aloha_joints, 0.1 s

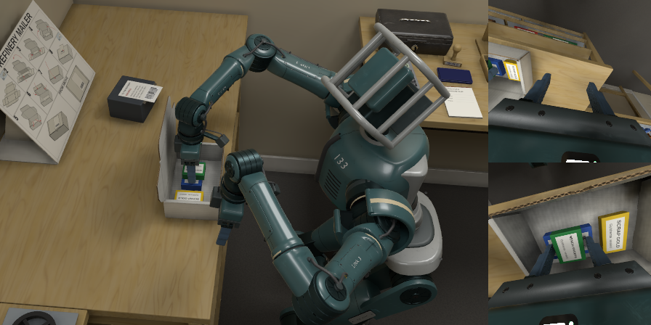R joints 110 15 -102 79 -70 88 -118, 494 -34 900, 0 0 -100, 0 100 0, 60. L joints 127 57 -95 115 -70 99 -121, 394 236 1007, 20 -1 -98, 0 100 -1, 70. Torso joints 238. Base. Camera 340 1042 2050, 1 -70 -72, -100 -5 3
[2.223, 1.002, -1.659, 2.005, -1.219, 1.729, -2.120, 0.63, 1.923, 0.260, -1.776, 1.384, -1.215, 1.534, -2.061, 0.55, 0.238, 0.000, 0.000, 0.000]

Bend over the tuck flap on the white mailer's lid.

[2.231, 0.991, -1.666, 1.981, -1.201, 1.729, -2.103, 0.63, 1.928, 0.260, -1.773, 1.380, -1.211, 1.540, -2.063, 0.55, 0.238, 0.000, 0.000, 0.000]
